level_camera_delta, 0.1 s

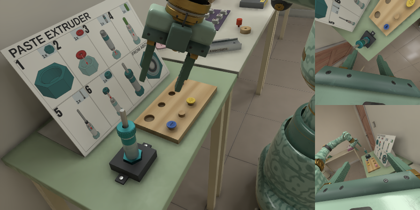R 249 150 926, -66 7 -75, -73 16 66, 110. L -17 260 395, -38 92 -8, 93 37 -8, 58. Base. Camera 478, -6 63 77, 100 9 0

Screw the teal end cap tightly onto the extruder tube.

R500500500500500500500 L503502501499499501500 B500500500
